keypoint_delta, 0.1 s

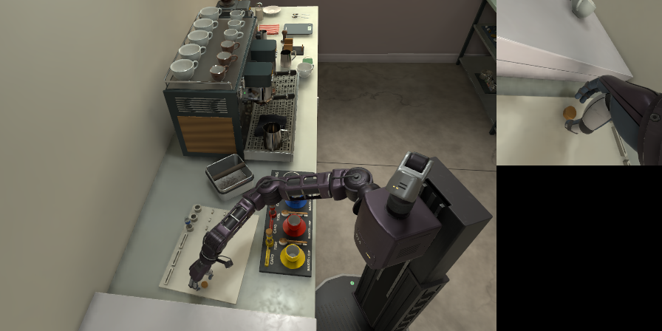R -257 1195 512, 0 100 0, -79 0 -61, 42, tips 12 12 104, 20 67 105, 6 67 105, -9 34 55, -18 33 50. Base. Camera 1208, -6 74 67, 100 8 0

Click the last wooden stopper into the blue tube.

R500513501495501496505501504t500504500i500497500m500497500r500500500l500500500 B500500500
